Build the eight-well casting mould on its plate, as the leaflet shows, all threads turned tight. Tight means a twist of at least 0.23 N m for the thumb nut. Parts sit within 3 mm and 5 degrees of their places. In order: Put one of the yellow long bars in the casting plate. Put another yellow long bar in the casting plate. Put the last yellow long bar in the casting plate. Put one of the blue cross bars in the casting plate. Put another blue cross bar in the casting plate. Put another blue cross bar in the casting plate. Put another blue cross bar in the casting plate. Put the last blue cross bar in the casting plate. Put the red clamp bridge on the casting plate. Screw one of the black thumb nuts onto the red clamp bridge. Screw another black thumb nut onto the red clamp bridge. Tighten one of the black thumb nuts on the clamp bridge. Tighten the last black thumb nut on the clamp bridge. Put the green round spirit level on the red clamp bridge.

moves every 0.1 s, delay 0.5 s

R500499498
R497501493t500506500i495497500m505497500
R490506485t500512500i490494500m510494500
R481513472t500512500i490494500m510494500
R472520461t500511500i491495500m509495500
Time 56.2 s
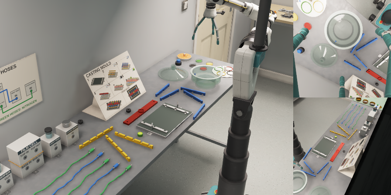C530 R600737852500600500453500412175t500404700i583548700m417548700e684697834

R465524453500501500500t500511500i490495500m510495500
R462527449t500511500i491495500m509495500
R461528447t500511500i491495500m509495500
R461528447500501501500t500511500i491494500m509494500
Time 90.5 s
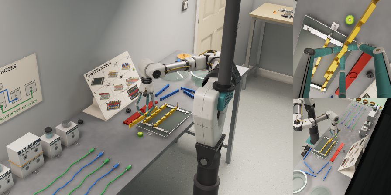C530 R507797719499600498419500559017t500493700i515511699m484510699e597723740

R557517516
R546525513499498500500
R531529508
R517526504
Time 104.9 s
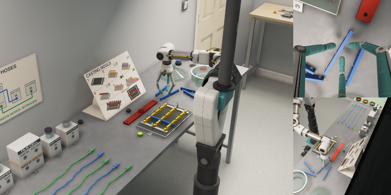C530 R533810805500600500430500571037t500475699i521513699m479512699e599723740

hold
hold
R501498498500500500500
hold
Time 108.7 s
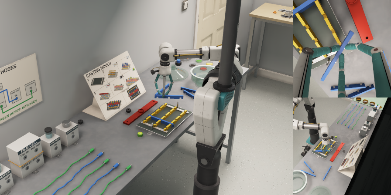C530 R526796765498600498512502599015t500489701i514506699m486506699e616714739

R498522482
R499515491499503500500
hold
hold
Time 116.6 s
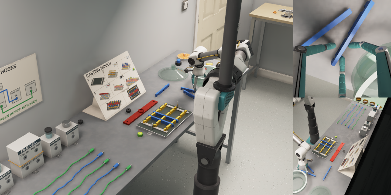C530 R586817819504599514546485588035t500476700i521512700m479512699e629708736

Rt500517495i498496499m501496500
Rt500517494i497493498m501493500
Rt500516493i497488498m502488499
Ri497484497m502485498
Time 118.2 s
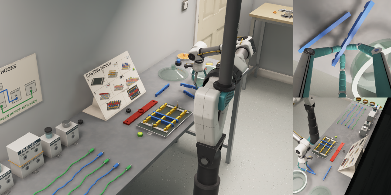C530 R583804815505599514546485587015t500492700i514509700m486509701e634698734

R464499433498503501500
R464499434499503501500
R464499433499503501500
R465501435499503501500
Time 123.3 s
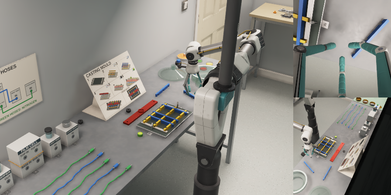C530 R573799786501600501574498567036t500475699i521512700m479512700e639692730

R501506499
hold
hold
hold
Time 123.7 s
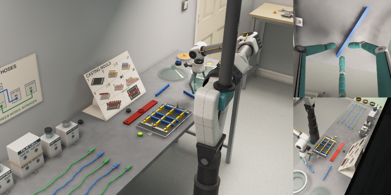C530 R582807798500600500579500561036t500475699i521512700m479512700e636697732

R500506498
R500513498
R500518498
R500516499
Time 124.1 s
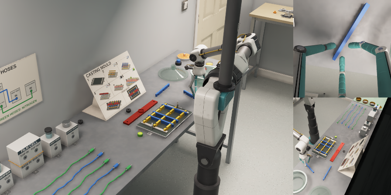C530 R582810798500600500579500561036t500475699i521512700m479512700e636697733

R500510499
R500504499
hold
hold
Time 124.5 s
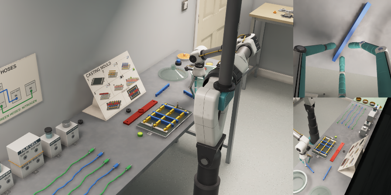C530 R582814798500600500580500561036t500475699i521512700m479512700e635699733

hold
Rt500510501i492495500m508495500
hold
Rt500511501
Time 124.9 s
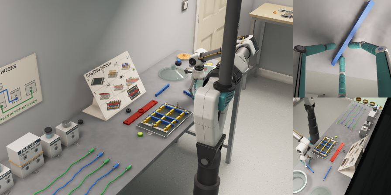C530 R582817798500600500580500561036t500475699i521512700m479512700e634700734

Rt500510499
Rt500509499
Rt500513497
Rt500515496i499497499m501497499
Rt500517494i499495498m501495498
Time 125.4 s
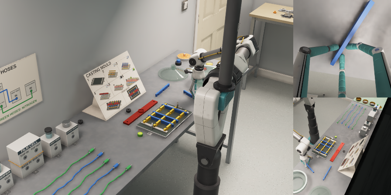C530 R582817798500600500579500561018t500486701i514508700m486508700e634700734

Rt500516493i498491497m501491497
Ri498487497m502487497
Rt500513493i498484497m502483497
hold
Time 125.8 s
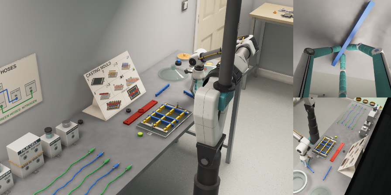C530 R582817798500600500579500561016t500493701i514511700m486511700e634700734

hold
hold
R500487498
R499475496
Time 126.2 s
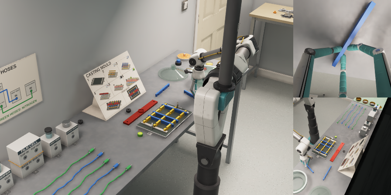C530 R582817798500600500579500561015t500492700i514510699m486510699e634700734

R495460490500499500500
R489452481500498500500
R480454469500495500500
R472461459500493501500
R466474451499491501500
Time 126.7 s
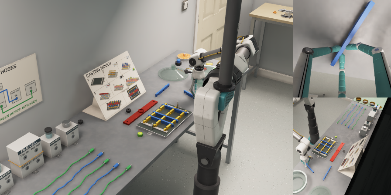C530 R582816798500600500579500561015t500490700i514508699m486507699e635699733

R463484446499490501500
R461492444499490500500
R461496444500490500500
R461498444500490500500
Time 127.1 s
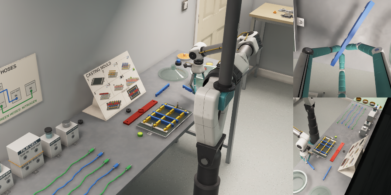C530 R578802792500600500578500563015t500490700i514508699m486507699e639692731

R461500443499490501500
R461503444499490501500
R462507445499491501500
R466515451500492501500
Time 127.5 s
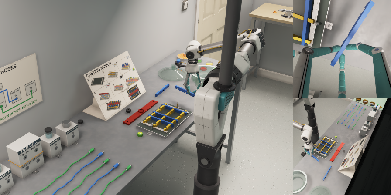C530 R566796775500600500570500571015t500490700i514508699m486507699e640690730

R472521459500494501500
R482524472500496501500
R490523483
R497516493
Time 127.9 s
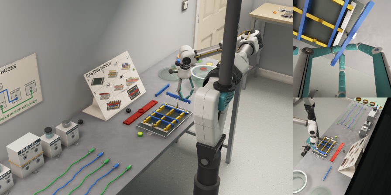C530 R553797757499600500561501579015t500490700i514508699m486507699e636695732

hold
R500501499
hold
hold
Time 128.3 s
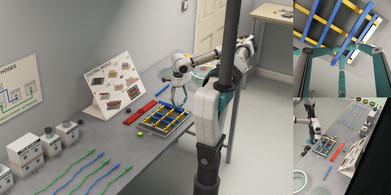C530 R544804744499600500556501583015t500490700i514508699m486507699e632702735

hold
R500501499
R501504499
R501508499
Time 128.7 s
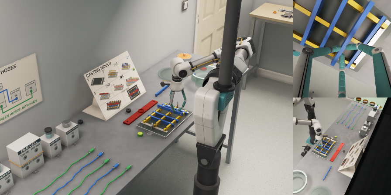C530 R544807744498600500556501583015t500490700i514508699m486507699e631703735

R501509498
R501510498
R501509498501500500500
R500508498
R500506498
hold
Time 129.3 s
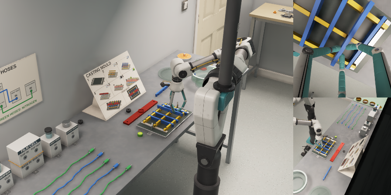C530 R544809744498600500556501583015t500490700i514508699m486507699e631704735

R500501499
hold
hold
Rt500503500i500500501m500500501
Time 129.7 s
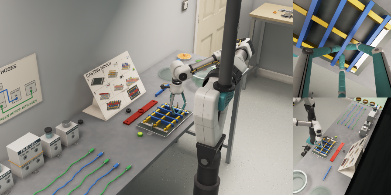C530 R544812744498600500556501583015t500490700i514508699m486507699e630706735

Rt500501500i500500501m500500501
R500498499t500500499i501500500m499500500
R500497499t500499499
R497490501t500499499i502500499m498500499
R492482503500498500500t500498500i503501500m497501500
R481481510500488499500t500494500i506502500m494503500
R470486517500477499500t500488500i508504500m492504500e478519507
R463493522500465499500t500491500i505503500m495503500e469524509
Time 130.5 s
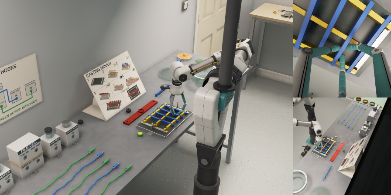C530 R544813744498600500556501583018t500488700i514509699m486509699e630706735

R461496524501459499500i501501500m499501500
R462498523501455500500
R463498523501453500500
R463498523501452500500
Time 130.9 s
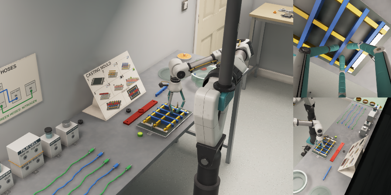C530 R539808747499600500547501588032t500480699i520511699m480512699e627709736

R462498523501452500500
R463499522501452500500
R463498522501453500500
R463498522501453500500
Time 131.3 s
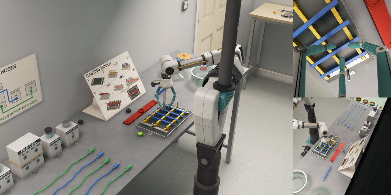C530 R526808755499600499500501600037t500476700i522512699m478513699e615717739

R463498522501455500500
R467498520501464500500
R473498517501476500500
R483498510501487500500
